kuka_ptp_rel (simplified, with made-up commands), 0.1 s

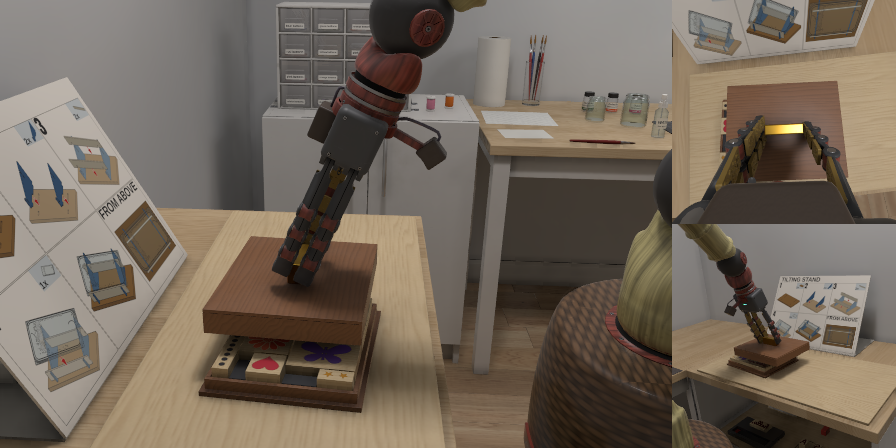R joints -14 -15 26 120 -14 27 28, 496 85 912, 39 -2 -92, -3 -100 1, 59. Torso joints 50. Camera 388 786 1216, 9 -93 -36, -99 -11 1

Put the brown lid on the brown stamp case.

PTP_REL {A1 -1.52, A2 0.17, A3 0.40, A4 -0.24, A5 -1.24, A6 0.02, A7 2.55}
GRIP(49.4)
